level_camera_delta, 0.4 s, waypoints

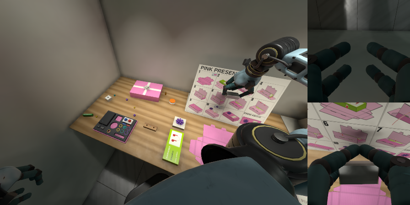R 390 346 378, 8 97 25, 97 -1 -25, 0, tips 19 -5 131, 19 8 131, -19 35 131, -19 -35 131. L -427 453 15, 0 100 0, -35 0 -94, 20, tips 19 18 130, 19 -19 131, -19 -19 131, -19 19 131. Base. Head -29 49. Camera 562, 0 75 66, 100 0 0

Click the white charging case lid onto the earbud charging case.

R345540503502503501500t500502499i500496498m500495500r500505500 L500500500500500500501i500499500m500500500r500500500 B500500500
